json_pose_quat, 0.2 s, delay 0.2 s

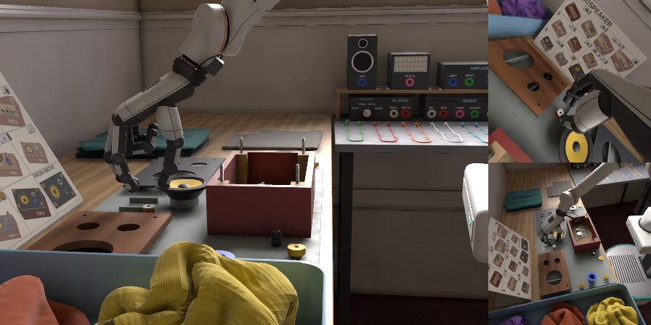R 723 79 81, 0 0 -100, 91 41 0, 32, tips 22 40 177, 34 93 179, 9 93 178, -14 57 94, -30 56 85. Base. Camera 257 999 347, 29 -93 -23, -96 -29 -2
{"arm": {"position": [0.723, 0.079, 0.081], "rotation": [0.001, 0.545, 0.838, 0.000], "gripper": 0.032, "thumb": [0.022, 0.040, 0.177], "index": [0.034, 0.093, 0.179], "middle": [0.009, 0.093, 0.178], "ring": [-0.014, 0.057, 0.094], "little": [-0.030, 0.056, 0.085]}, "base": [0.000, 0.000, 0.000]}

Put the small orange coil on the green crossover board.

{"arm": {"position": [0.724, 0.078, 0.051], "rotation": [0.001, 0.545, 0.838, 0.001], "gripper": 0.026, "thumb": [0.022, 0.043, 0.176], "index": [0.034, 0.090, 0.178], "middle": [0.009, 0.091, 0.177]}}
